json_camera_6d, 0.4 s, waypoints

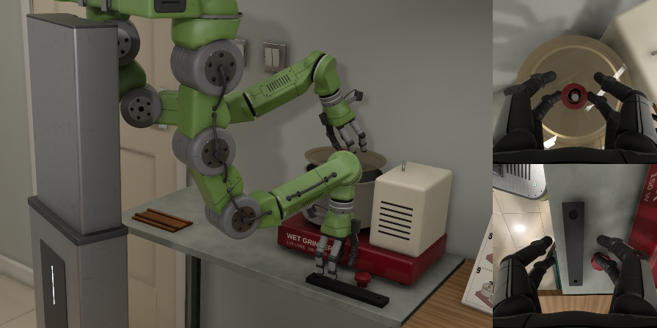R 221 253 1651, -4 95 30, 59 -22 78, 67, tips 19 -41 147, 18 41 146, -18 42 146, -18 -42 146. L 285 -44 1837, 38 81 45, 41 28 -87, 56, tips 19 36 146, 18 -36 146, -18 -28 148, -18 27 148. Base. Camera 784, 3 -95 -30
{"right": {"position": [0.221, 0.253, 1.651], "rotation": [-0.809, -0.203, 0.552, 0.587, -0.221, 0.779], "gripper": 0.067, "thumb": [0.019, -0.041, 0.147], "index": [0.018, 0.041, 0.146], "middle": [-0.018, 0.042, 0.146], "ring": [-0.018, -0.042, 0.146]}, "left": {"position": [0.285, -0.044, 1.837], "rotation": [0.826, -0.517, 0.226, 0.414, 0.282, -0.866], "gripper": 0.056, "thumb": [0.019, 0.036, 0.146], "index": [0.018, -0.036, 0.146], "middle": [-0.018, -0.028, 0.148], "ring": [-0.018, 0.027, 0.148]}, "base": [0.000, 0.000, 0.000]}

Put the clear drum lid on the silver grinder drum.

{"right": {"position": [0.221, 0.253, 1.651], "rotation": [-0.809, -0.203, 0.552, 0.587, -0.221, 0.779], "gripper": 0.067, "thumb": [0.019, -0.041, 0.147], "index": [0.018, 0.041, 0.146], "middle": [-0.018, 0.042, 0.146], "ring": [-0.018, -0.042, 0.146]}, "left": {"position": [0.284, -0.032, 1.841], "rotation": [0.828, -0.510, 0.233, 0.414, 0.274, -0.868], "gripper": 0.056, "thumb": [0.019, 0.035, 0.146], "index": [0.018, -0.036, 0.147], "middle": [-0.018, -0.008, 0.142], "ring": [-0.018, 0.007, 0.142]}, "base": [0.000, 0.000, 0.000]}
